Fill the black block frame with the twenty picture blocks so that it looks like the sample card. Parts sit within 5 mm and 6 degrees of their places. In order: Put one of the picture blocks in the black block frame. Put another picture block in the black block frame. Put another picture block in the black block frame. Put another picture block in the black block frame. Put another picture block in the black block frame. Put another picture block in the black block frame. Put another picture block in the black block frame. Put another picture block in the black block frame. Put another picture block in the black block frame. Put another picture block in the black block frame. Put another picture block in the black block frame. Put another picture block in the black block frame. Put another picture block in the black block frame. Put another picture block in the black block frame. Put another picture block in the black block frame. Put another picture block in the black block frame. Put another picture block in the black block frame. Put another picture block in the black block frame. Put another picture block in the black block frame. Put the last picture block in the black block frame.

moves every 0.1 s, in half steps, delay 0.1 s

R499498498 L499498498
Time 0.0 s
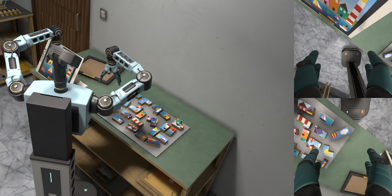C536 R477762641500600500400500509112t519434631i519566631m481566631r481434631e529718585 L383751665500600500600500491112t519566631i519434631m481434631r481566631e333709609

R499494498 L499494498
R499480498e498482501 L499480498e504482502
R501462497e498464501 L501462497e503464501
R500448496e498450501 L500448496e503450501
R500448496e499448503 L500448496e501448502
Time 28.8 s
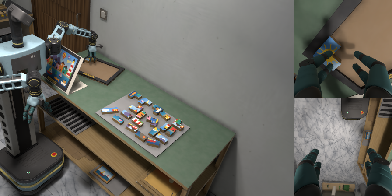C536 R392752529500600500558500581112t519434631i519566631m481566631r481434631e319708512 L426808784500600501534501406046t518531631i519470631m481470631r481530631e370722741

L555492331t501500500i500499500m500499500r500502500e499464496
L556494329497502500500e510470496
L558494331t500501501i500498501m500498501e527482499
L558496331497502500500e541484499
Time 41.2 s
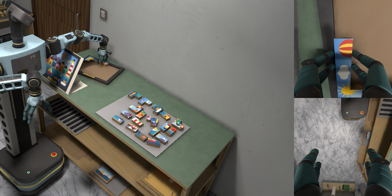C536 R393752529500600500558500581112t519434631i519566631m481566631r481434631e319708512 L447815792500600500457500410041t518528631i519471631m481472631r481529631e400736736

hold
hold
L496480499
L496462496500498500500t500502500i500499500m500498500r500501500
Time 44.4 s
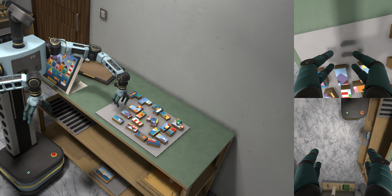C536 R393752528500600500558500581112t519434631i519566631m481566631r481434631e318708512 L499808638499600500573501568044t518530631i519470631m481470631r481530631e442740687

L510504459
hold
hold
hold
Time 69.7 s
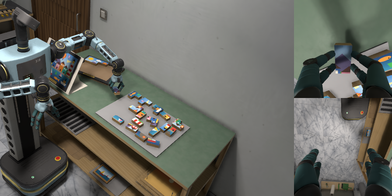C536 R405752520500600500557500582112t519434631i519566631m481566631r481434631e331708501 L484804685501600500594499535035t518526631i519475631m481475631r481525631e418723723

L421500664501538501500
L423498662501538501500e402462530
L423498662500540500500e406470523
L423500662500540500500e413476516
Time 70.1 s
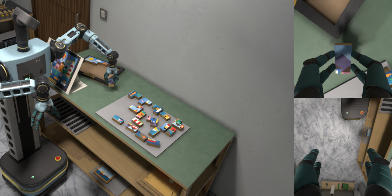C536 R405752520500600500557500582112t519434631i519566631m481566631r481434631e331708501 L472804710500600499599500515035t518526631i519475631m481475631r481525631e402716729

L421502664501540499500e420486512
L421502664503540500500e430494508
L423502662503538500500e440504507
L421502661501538501500e450512506
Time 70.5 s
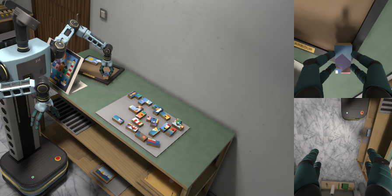C536 R405752520500600500557500582112t519434631i519566631m481566631r481434631e331708501 L458805739500600499600500491035t518526631i519475631m481475631r481525631e390715730

L421504661501538501500
L421506661501540499500
L429506648501536499500
L436506630501532499500
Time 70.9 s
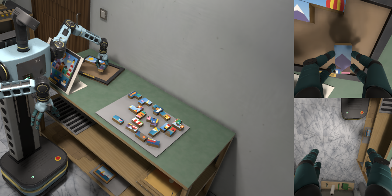C536 R405752520500600500557500582112t519434631i519566631m481566631r481434631e331708501 L447806764500600499596499471035t518526631i519475631m481475631r481525631e385719731

L451506599503524500500
L466506569503518500500
L479504539
L490500518503506500500
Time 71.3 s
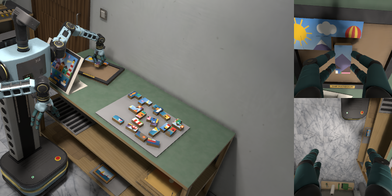C536 R405752520500600500557500582112t519434631i519566631m481566631r481434631e331708501 L440807776500600499592499461035t518526631i519475631m481475631r481525631e386723732

hold
L499498501
hold
hold
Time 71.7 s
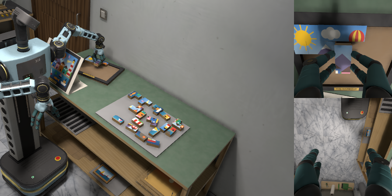C536 R405752520500600500557500582112t519434631i519566631m481566631r481434631e331708501 L440807778500600500591500459035t518526631i519475631m481475631r481525631e386723732

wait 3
L499498499
hold
hold
L499500499
L500502497
L500506497
L500510497
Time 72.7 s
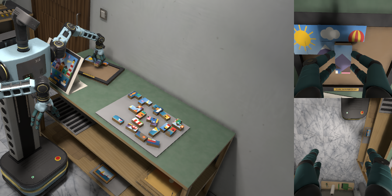C536 R405752520500600500557500582112t519434631i519566631m481566631r481434631e331708501 L440808777500600500591500459035t518526631i519475631m481475631r481525631e387723732

L499512499
L499514499e500514500
L497514500
L497514500
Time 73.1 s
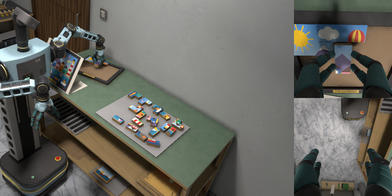C536 R405752520500600500557500582112t519434631i519566631m481566631r481434631e331708501 L440810777500600500591500459035t518526631i519475631m481475631r481525631e387725732

L497512500
L499508501
L500502503t500494499i500509498m500509498r500491498
L500500503t500499500i500502500m500501500r500499500
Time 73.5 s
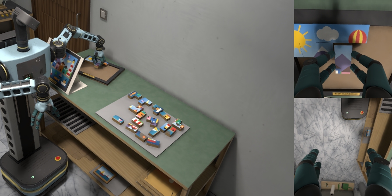C536 R405752520500600500557500582112t519434631i519566631m481566631r481434631e331708501 L440812778500600500591500459035t518526631i519475631m481475631r481525631e388726732

Lt500502500i500498500m500498500r500502500
Lt500503500i500497500m500497500r500503500
hold
hold
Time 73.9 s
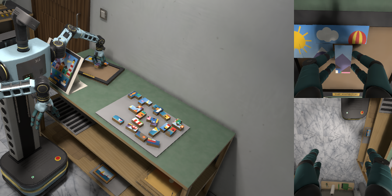C536 R405752520500600500557500582112t519434631i519566631m481566631r481434631e331708501 L441812778500600500591500459039t518529631i519473631m481472631r481528631e388726732

Li500498500
Li500498500
Li500497500
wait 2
L497490500
L497484497t500501500i500497501m500499500r500501500
L503480483500504500500m500498500
